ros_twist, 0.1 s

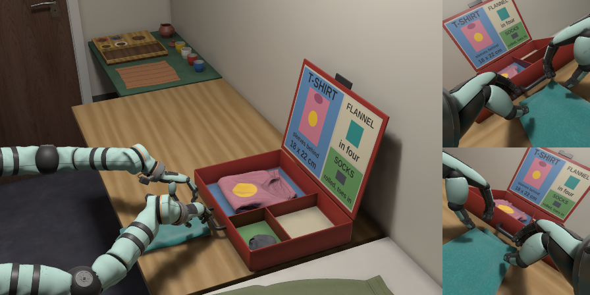R 767 -50 838, 17 37 -91, 98 7 21, 27, tips 13 20 104, 17 60 105, 3 59 105. L 773 41 844, 16 -37 -91, -98 7 -20, 26, tips 13 -20 104, 18 -60 105, 3 -59 105. Base. Camera 352 -1330 1882, 31 80 -51, 93 -38 -2

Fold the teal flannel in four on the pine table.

right_twist: {linear: {x: -0.002, y: -0.004, z: 0.043}, angular: {x: 0.00, y: 0.00, z: 0.00}}
right_gripper: {position: 0.025}
right_thumb: {thumb_x: 0.000, thumb_y: 0.000, thumb_z: 0.000}
right_index: {index_x: -0.001, index_y: -0.014, index_z: -0.005}
right_middle: {middle_x: 0.000, middle_y: 0.000, middle_z: 0.000}
left_twist: {linear: {x: -0.006, y: 0.004, z: 0.043}, angular: {x: 0.00, y: 0.00, z: 0.00}}
left_gripper: {position: 0.025}
left_thumb: {thumb_x: 0.000, thumb_y: 0.000, thumb_z: 0.000}
left_index: {index_x: -0.002, index_y: 0.013, index_z: -0.003}
left_middle: {middle_x: 0.000, middle_y: 0.000, middle_z: 0.000}
cmd_vel: {linear: {x: 0.000, y: 0.000}, angular: {z: 0.00}}
